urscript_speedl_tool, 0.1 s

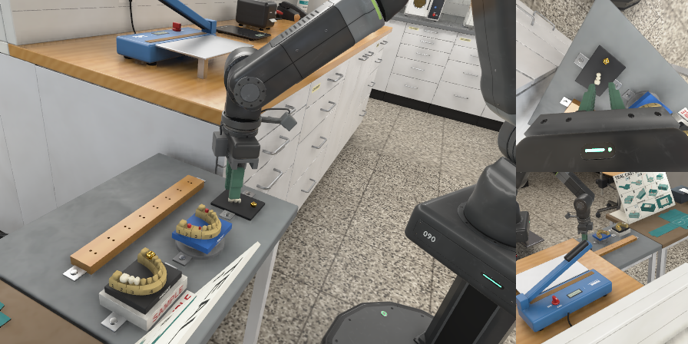R 5 385 607, 0 100 0, 29 0 -96, 24. Camera 429, 7 49 87, 99 -14 0

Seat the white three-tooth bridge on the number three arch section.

speedl(in_tool([0.022, -0.025, 0.020, 0.00, 0.01, 0.83]), a=5)
rq_move(200)
